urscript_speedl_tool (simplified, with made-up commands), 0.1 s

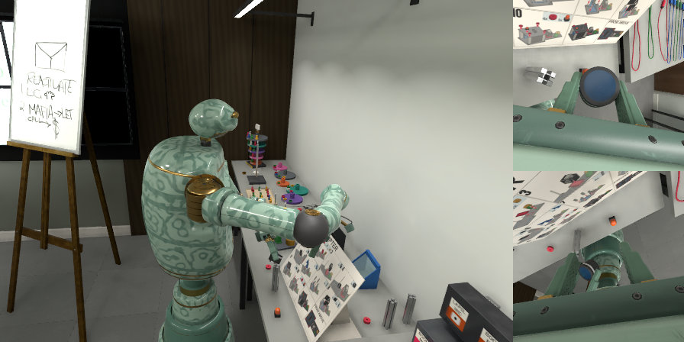R 224 641 972, -25 97 3, -13 0 -99, 57. L 105 729 1039, 37 71 -60, -19 -57 -80, 45. Base. Camera 919, 1 35 94, 100 -4 0

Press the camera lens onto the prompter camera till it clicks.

right: speedl(in_tool([0.000, 0.000, 0.000, 0.00, 0.00, 0.00]), a=5)
right: rq_move(122)
left: speedl(in_tool([0.000, 0.000, 0.000, 0.00, 0.00, 0.00]), a=5)
left: rq_move(174)
set_base([0.028, 0.246, -0.24])
